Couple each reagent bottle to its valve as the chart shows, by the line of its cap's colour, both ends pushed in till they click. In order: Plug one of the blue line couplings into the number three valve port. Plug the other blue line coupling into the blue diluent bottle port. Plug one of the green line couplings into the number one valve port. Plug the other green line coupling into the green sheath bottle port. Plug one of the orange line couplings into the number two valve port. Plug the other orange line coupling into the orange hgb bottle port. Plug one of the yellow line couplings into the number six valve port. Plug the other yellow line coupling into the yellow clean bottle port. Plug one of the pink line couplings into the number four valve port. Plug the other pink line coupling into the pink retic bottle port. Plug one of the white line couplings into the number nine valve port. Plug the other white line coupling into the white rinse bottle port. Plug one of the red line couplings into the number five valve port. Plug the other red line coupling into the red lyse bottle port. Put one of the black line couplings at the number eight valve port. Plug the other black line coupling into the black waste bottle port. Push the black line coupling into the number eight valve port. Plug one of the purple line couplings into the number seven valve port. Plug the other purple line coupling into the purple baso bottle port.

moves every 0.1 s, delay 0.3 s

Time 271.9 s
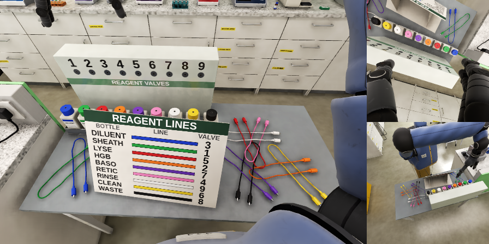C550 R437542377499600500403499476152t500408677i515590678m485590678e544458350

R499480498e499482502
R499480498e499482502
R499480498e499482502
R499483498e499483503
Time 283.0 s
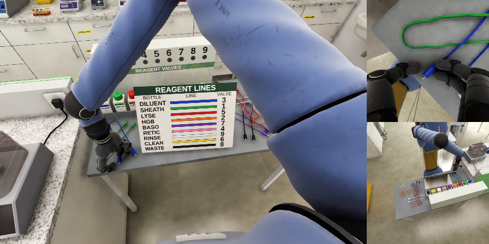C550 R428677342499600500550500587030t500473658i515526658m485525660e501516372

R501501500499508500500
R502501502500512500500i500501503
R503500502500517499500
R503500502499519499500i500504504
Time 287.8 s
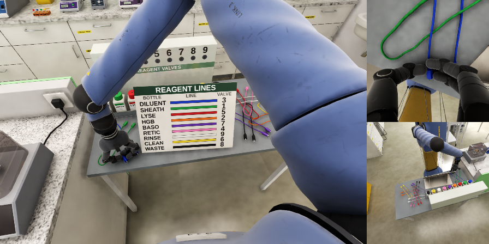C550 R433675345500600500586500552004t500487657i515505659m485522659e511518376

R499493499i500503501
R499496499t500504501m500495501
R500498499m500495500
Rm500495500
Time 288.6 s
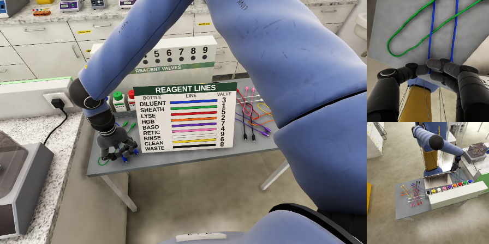C550 R433670345500600500586500552000t500492659i515507660m485515660e512515376

R498497498t500483500i500517500m500514500
R498496498i500512500
R497495498
R496494497
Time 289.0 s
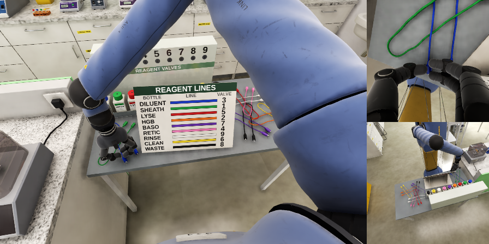C550 R433670345500600500586500552015t500480659i515517660m485518660e512515376

R496494497
R497494497
R497495497
hold
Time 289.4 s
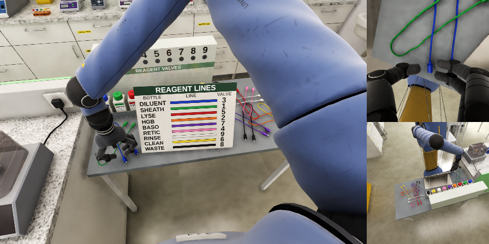C550 R432668345500600500586500552029t500473659i515525660m485525660e511514375

R499498499
hold
R499499499
hold
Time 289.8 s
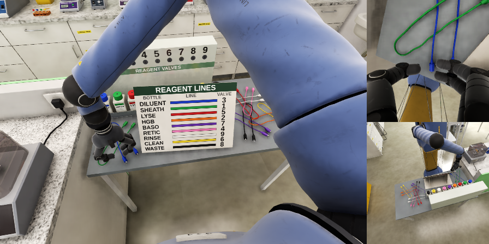C550 R431667344500600500586500552030t500473659i515526660m485525660e511513375

hold
R500502498500497500500
R501506497500494500500
R502511495500491500500
R503515495500489499500
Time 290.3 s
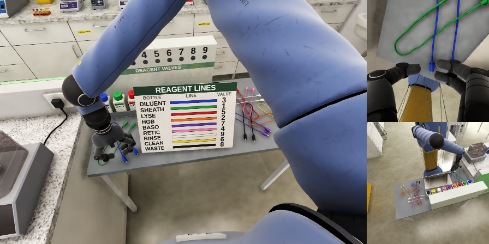C550 R431667344500600500585500552030t500473659i515526660m485525660e511513375

R502516496500491499500
R501515497500494500500
R499512497
R497509496500499500500
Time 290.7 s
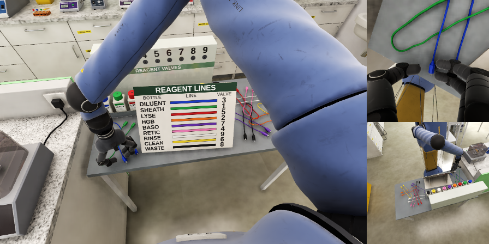C550 R432673343500600500577500564030t500473659i515526660m485525660e509516375

R495505495
R493502495t500499500
R493504495
R495505496i500500501
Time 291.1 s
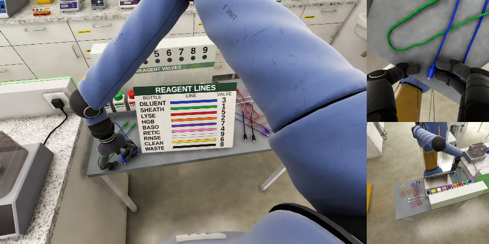C550 R432677341500600499574500567029t500474658i515525659m485525660e506520375

R497506497t500498501m500501501
Rt500497502i500500502
R498506498m500501502
Rt500496503i500500503
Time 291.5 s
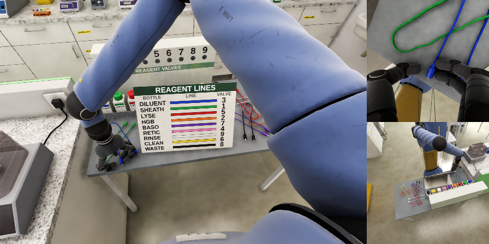C550 R430678341501600500574500567028t500475657i515526659m485525659e504521375

Rm500501503
hold
Rt500495503i500501503
R499506499t500495503i500501503m500501503
R500505500500502500500
R502503503500504500500t500495504i500501504
R504502505499504500500m500502503
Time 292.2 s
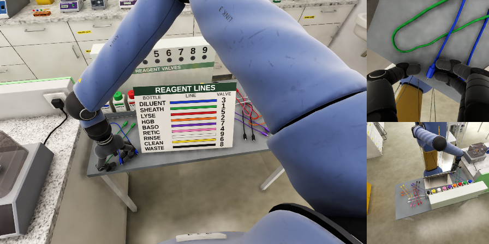C550 R430678341501600500574500567029t500474657i515525659m485525659e504521375

R505502505500503500500i500503503m500503503
R504502504500503500500t500499502i500504502m500503502e504501502
Ri500505502
Rt500501501
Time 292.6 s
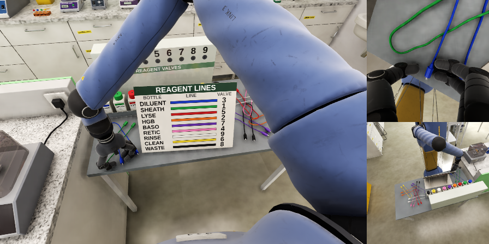C550 R431677342500600499577500564031t500470659i515523661m485525661e506521376

Rt500502501m500503501
hold
R501502500t500506500i500496500m500496500
R502501501500501500500t500506499i500494499m500494499
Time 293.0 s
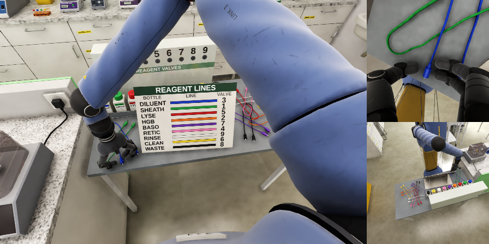C550 R432677343500600499578501562032t500470660i515525661m485525661e507520376

R502499501500502500500
Rt500504499i500494499m500494499
Ri500495500m500495500
R499499499501501500500t500503500i500495500m500495500
